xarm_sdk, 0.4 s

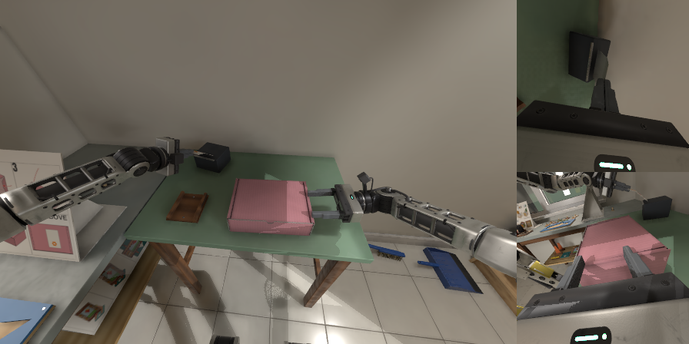R 471 -141 82, -1 99 -13, 100 1 0, 70. L 622 292 147, 86 -26 -43, 41 -13 90, 0. Base. Head 4 41. Camera 123 6 505, 75 5 -66, 7 -100 0
right.set_servo_cartesian([470.7, -141.0, 82.0, 179.2, -82.5, 91.2])
right.set_gripper_position(544)
left.set_servo_cartesian([622.1, 291.9, 147.3, 115.7, -0.3, 72.8])
left.set_gripper_position(1)
base.move(0.0, 0.0, 0.0)
head.move(3.9, 41.2)

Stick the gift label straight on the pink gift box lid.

right.set_servo_cartesian([469.3, -142.5, 72.5, 180.3, -80.9, 90.1])
left.set_servo_cartesian([576.6, 238.2, 169.8, 116.0, -0.3, 76.0])
left.set_gripper_position(0)
base.move(0.1, 0.0, 0.0)
